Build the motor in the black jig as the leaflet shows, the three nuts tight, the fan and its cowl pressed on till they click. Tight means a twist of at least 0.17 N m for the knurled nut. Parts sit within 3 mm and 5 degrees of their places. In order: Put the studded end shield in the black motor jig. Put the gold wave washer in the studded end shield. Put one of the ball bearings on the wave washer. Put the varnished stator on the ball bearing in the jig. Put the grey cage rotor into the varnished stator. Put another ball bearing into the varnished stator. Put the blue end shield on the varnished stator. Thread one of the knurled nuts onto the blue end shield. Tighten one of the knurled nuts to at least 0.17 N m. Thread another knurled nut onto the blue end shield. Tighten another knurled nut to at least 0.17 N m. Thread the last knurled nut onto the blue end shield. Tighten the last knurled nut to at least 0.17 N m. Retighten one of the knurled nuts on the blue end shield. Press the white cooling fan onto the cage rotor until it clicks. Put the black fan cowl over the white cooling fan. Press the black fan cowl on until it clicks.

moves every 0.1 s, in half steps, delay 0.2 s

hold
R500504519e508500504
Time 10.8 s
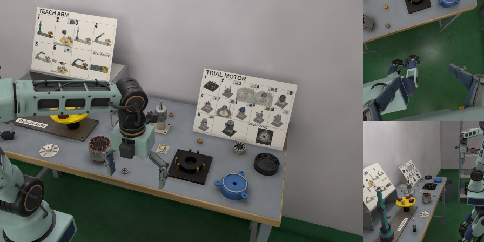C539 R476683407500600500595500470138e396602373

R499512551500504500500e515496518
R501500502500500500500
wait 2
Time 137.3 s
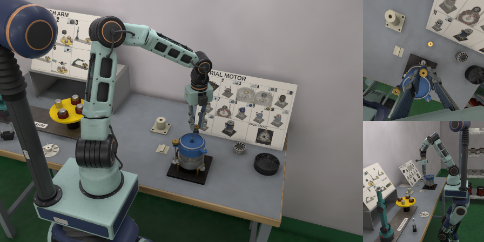C539 R525722513500600500594500534024e452612486

hold
hold
R500500500500546500500e488510519
R500500500502594499500
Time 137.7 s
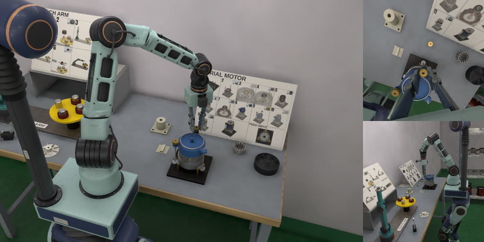C539 R525723513500600500594500534024e452612486

R500500500500612500500e476526540
R500500500500608500500
R500500500500610500500e478532544
R500500500500612500500
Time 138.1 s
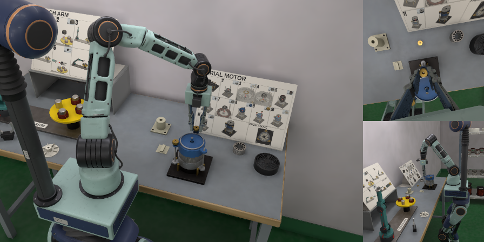C539 R525723513500600500592500461024e447617494

R500500500502612499500e479538543
R502500499502612499500
R502500499500610500500e483540542
R502500499500612500500
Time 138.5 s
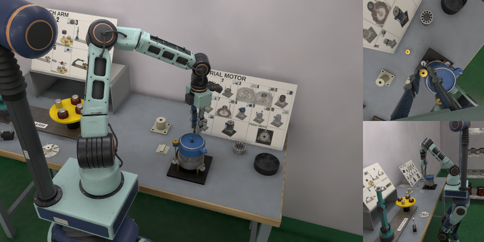C539 R525723513500600500522500403024e443625503

R500500500500612500500e484546540
R500500500502612499500
R502500499502612499500e489548536
R500500500500610500500
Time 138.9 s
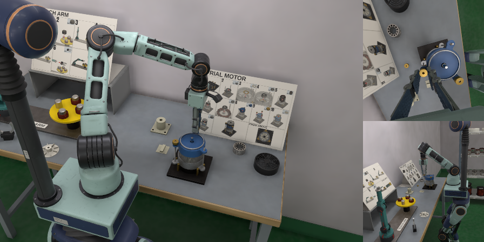C539 R525723513500600500442500419024e440634511

R500502500500610500500
R500502500500612500500e495546527
R500500500502610499500
R500500500502610499500e500544523
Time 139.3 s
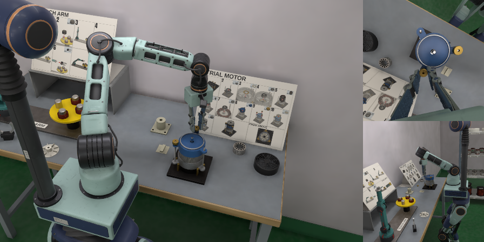C539 R525723513500600500402500478024e438644518

R499500498501612502500
R500500500501612502500e506544521
R500500500500612500500
R500500500502610499500e503538516
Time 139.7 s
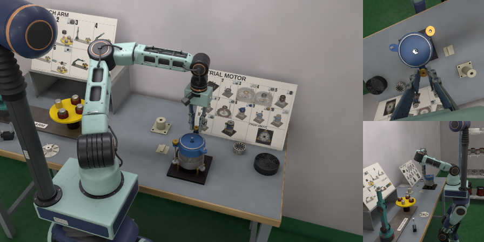C539 R525723513500600500425500566024e438653523

R500500500502612499500
R500502500502606499500e504534511
R500500500501566502500
R500500500501522502500
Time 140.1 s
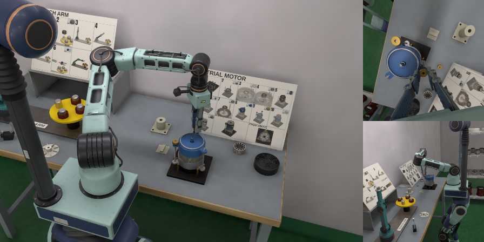C539 R525723513500600500487500599024e439661526

hold
hold
R500500500500500500510
hold
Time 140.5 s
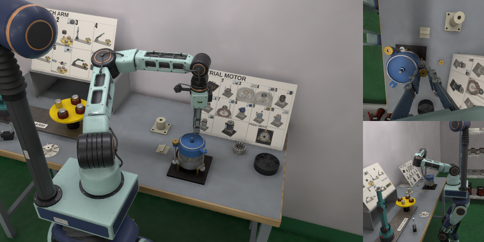C539 R525723513500600500497500600024e439661526

hold
hold
R500500500499474498500
R500500500499430498500e495482493
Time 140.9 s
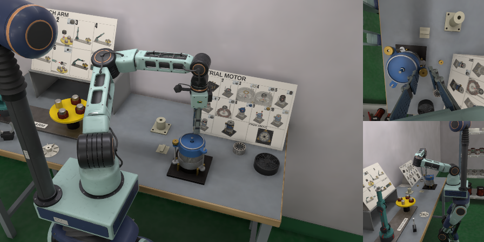C539 R525723513500600500497500600034e440661526

R498500501498400501500
R500500500498390501500e498466488
R500500500500388500500
R499500498500388500500e497462484
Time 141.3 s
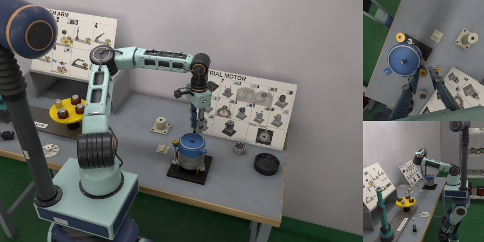C539 R525723513500600500437500578034e439656524

R499498498499386498500
R502500499497386499500e497460480
R500500500498388501500
R500500500500388500500e502458476
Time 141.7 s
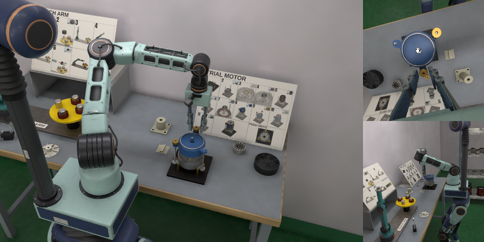C539 R525723513500600500400500505034e438647520

R500498500500390500500
R500500500499388498500e503458473
R500500500499388498500
R500500500498390501500
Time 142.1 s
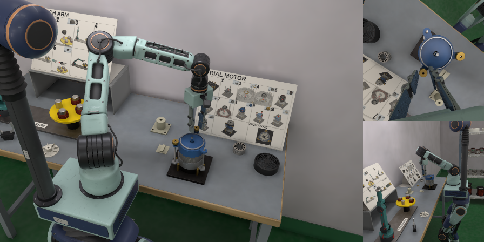C539 R525723513500600500430500429034e439637514

R500498500498390501500e511458466
R502500499500388500500
R500500500500388500500e514460461
R500498500499390498500
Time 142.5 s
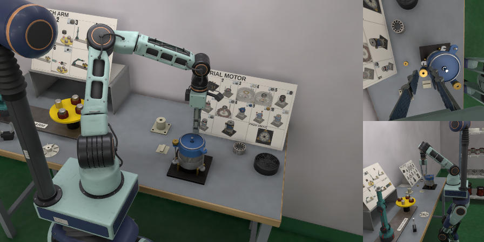C539 R525723513500600500516500401034e442628506

R500500500499388498500e516464460
R500500500498388501500
R500500500498388501500
R500500500500388500500e521470458
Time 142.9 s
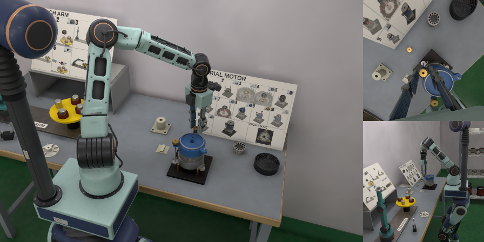C539 R525723513500600500584500446034e446620498

R499500498500388500500
R500500500500388500500
R501498502499390498500e520478465
R500498500499388498500
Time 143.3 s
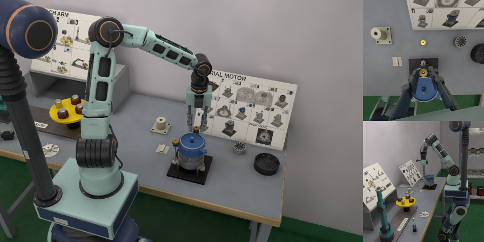C539 R525723513500600500596500527034e451613488

R498500501500388500500e517486471
R500500500500390500500
R500500500500390500500
R500500500500390500500
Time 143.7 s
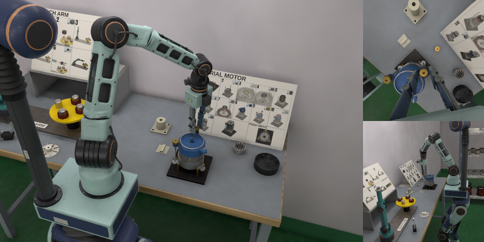C539 R525723513500600500545500589034e455610482

R500500500500412500500
R500500500499456498500
R500500500e495500504
hold
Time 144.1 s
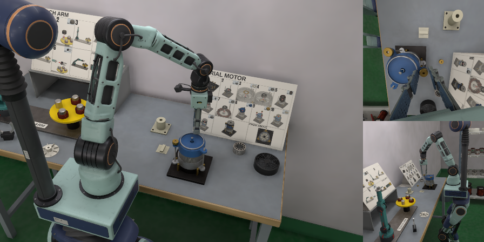C539 R525723513500600500496500600034e458608477

hold
hold
R500500500500500500480
hold
hold
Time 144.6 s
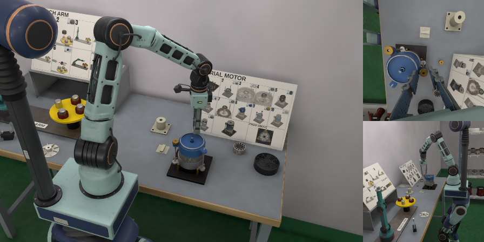C539 R525723513500600500496500600031e458608478

hold
hold
hold
R500500500500526500500
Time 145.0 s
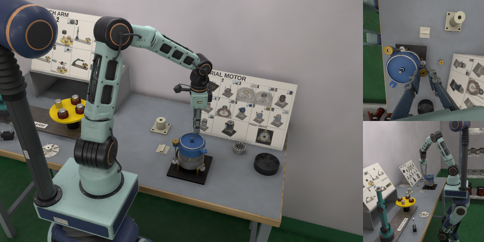C539 R525723513500600500496500600024e458609478

R499500498501570502500
R499500498501600502500
R499500498500610500500e481512530
R500500500500612500500
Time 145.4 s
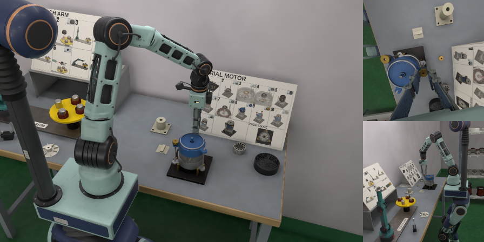C539 R525723513500600500539500592024e456609480

R500500500500614500500e478516533
R500500500500612500500
R500500500500610500500e477520536
R500500500502612499500
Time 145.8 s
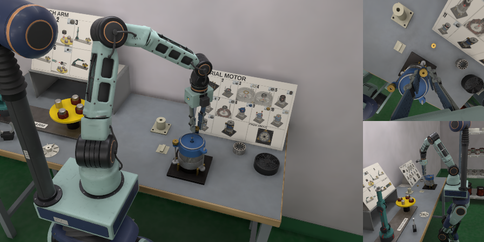C539 R525723513500600500598500522024e452613487

R500500500500612500500e476526540
R500498500500612500500
R500498500500610500500e476532545
R500498500500612500500
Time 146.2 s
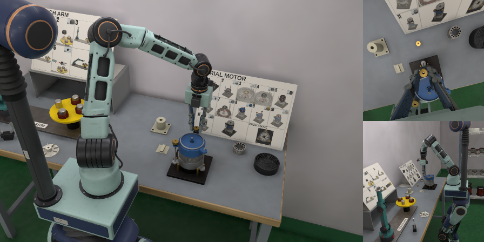C539 R525723513500600500587500451024e447618495

R500498500500610500500e479538543
R502498499500612500500
R502498499500612500500e482544540
R500498500502612499500
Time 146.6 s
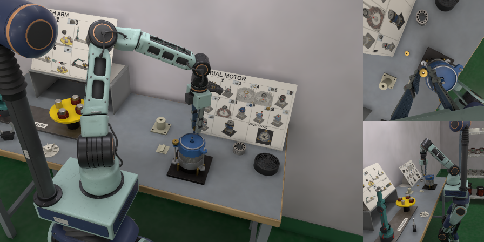C539 R525723513500600500522500402024e442626505

R500498500502610499500e486544537
R500498500500612500500
R500498500500612500500
R500498500500612500500e492546531
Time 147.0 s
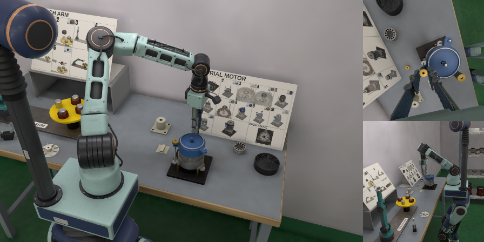C539 R525723513500600500442500418024e440636513

R500498500500610500500
R500498500500610500500e494546525
R500498500502610499500
R500498500502612499500e497544522
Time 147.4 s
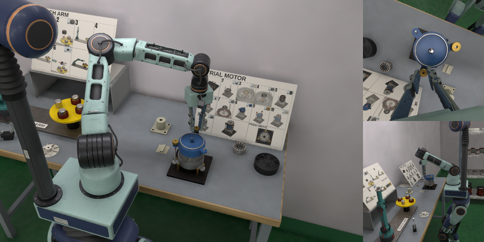C539 R525723513499600500401499488024e439645519

R500498500500610500500
R500496500500614500500e500542519
R500496500500614500500
R500496500500612500500e503538516
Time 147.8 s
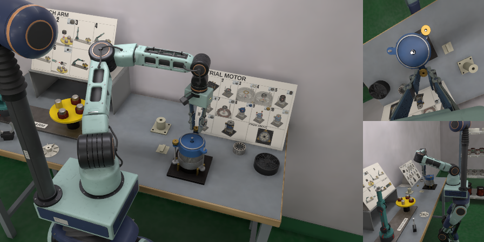C539 R525723513500600500433500574024e439655523

R500496500502610499500
R500496500502584499500e503528509
R500496500500542500500
hold
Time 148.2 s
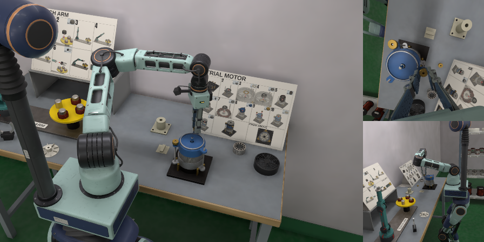C539 R525723513500600500491500600024e439662526

hold
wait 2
R500496500500500500510
hold
hold
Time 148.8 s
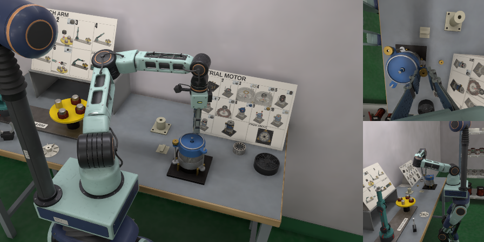C539 R525723513500600500497500600025e440663526

hold
R498502501500492500500
R498502501500452500500
R500500500500412500500e494470489
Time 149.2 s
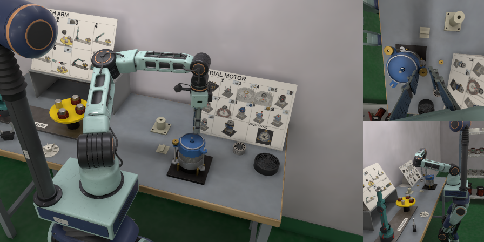C539 R525723513500600500496500600034e439662526

R499500498500392500500
R499500498497388499500e495466487
R500500500497388499500
R500500500499388498500e498462484
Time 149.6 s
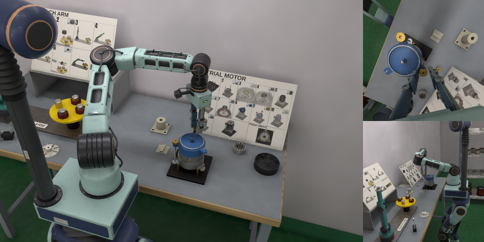C539 R525723513500600500437500578034e438655523

R500500500500388500500
R500498500498388501500e501460478
R500498500498388501500
R500500500500388500500e502458476
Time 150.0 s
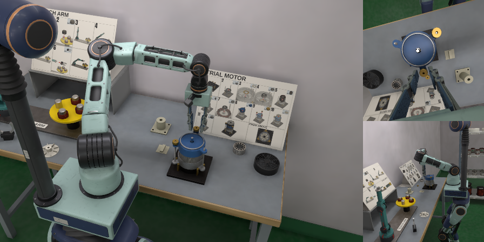C539 R525723513500600500400500505034e438646519

R500500500499388498500
R500500500499390498500e503458473
R500500500498388501500
R501500497498386501500e511456466
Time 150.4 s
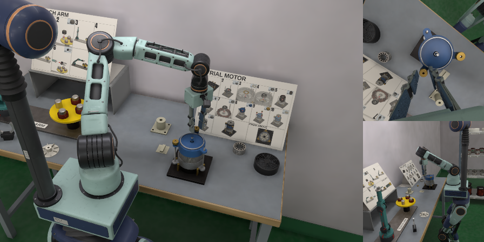C539 R525723513500600500429500429034e439637513

R502500499500388500500
R500498500500388500500e512458462
R500498500499388498500
R500500500499388498500
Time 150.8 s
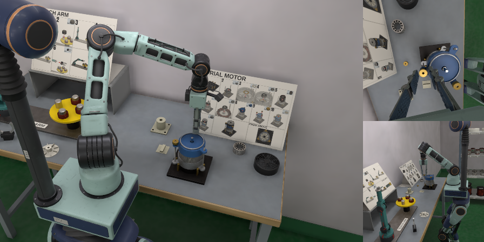C539 R525723513500600500506500400034e442627506

R500500500498388501500e518464462
R500500500498390501500
R498500501500390500500e520470461
R499498498500390500500
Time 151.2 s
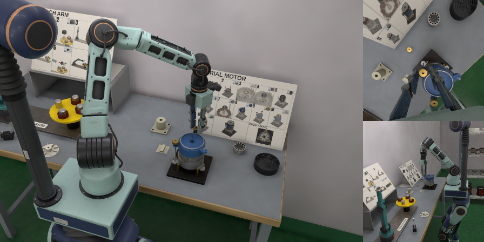C539 R525723513500600500578500438034e446619497

R500500500499388498500
R501500502499388498500e521478465
R500500500500388500500
R500500500500390500500
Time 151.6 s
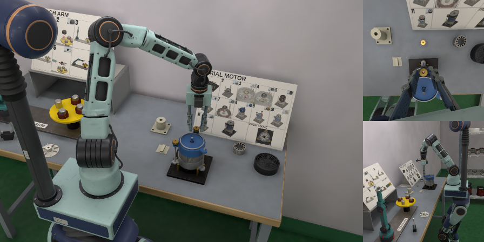C539 R525723513500600500599500516034e451613488

R500498500500392500500e517486471
R500498500499388498500
R500500500497386499500
R500500500498396501500
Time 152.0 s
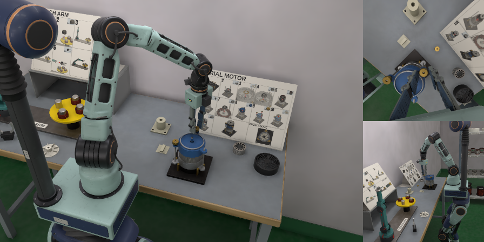C539 R525723513500600500555500584034e455610481

R500500500500436500500
R500500500502476499500
hold
hold
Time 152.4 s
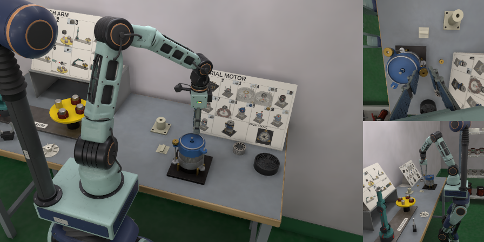C539 R525723513500600500496500600034e458608477

hold
R500500500500500500480
hold
hold
hold
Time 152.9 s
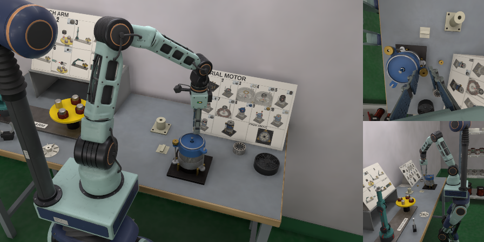C539 R525723513500600500496500600027e458608477

hold
hold
R500500500500526500500e492504513
R500500500500570500500
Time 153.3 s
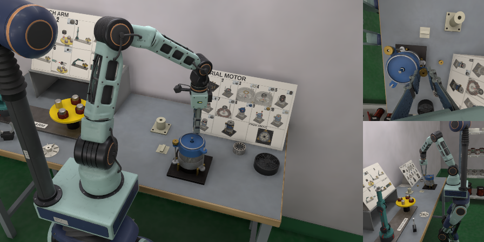C539 R525723513500600500496500600024e458608477

R500500500500600500500
R500500500501612502500e482514528
R500500500501612502500
R500500500500610500500
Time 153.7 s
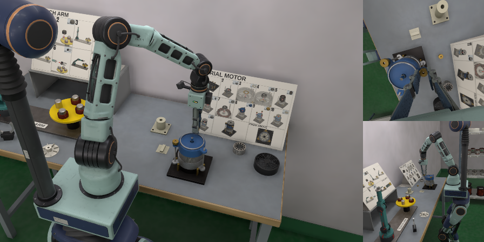C539 R525723513500600500558500581024e455610482

R500500500500610500500e477516536
R500500500500612500500
R500500500500614500500e476524540
R500500500500612500500
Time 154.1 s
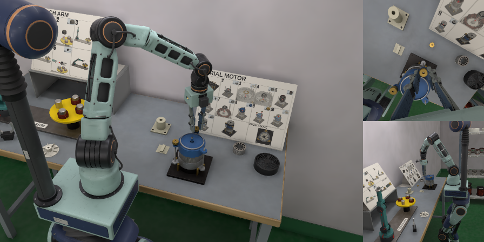C539 R525723513500600500598500522024e450614489

R500500500500612500500e477530542
R500500500500612500500
R500500500500612500500e478538544
R500498500500612500500
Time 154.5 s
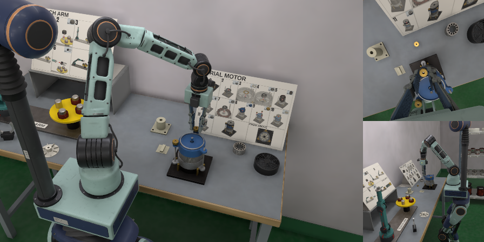C539 R525723513500600500575500434024e445620498

R500498500500612500500e481542543
R499498498502612499500
R500498500502612499500e484544540
R500498500500610500500
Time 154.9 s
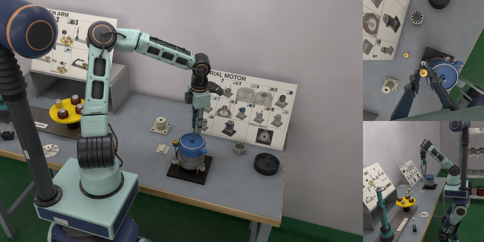C539 R525723513500600500512500401024e441629507

R500498500500610500500e491546535
R500498500502612499500
R500498500502612499500e492546531
R500498500502612499500
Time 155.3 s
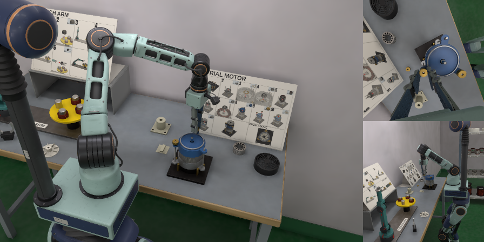C539 R525723513500600500434500425024e439638515

R500498500500612500500e496544525
R500498500500612500500
R500498500500610500500e499542522
R500498500502612499500
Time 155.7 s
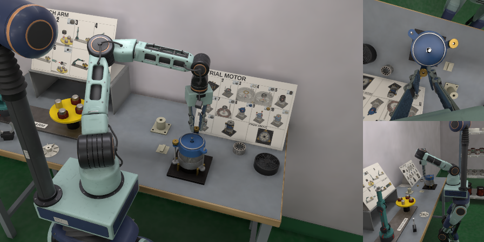C539 R525723513500600500400500499024e438648520

R500498500502612499500e500542519
R500498500500612500500
R500498500500614500500e503542516
R500498500502610499500
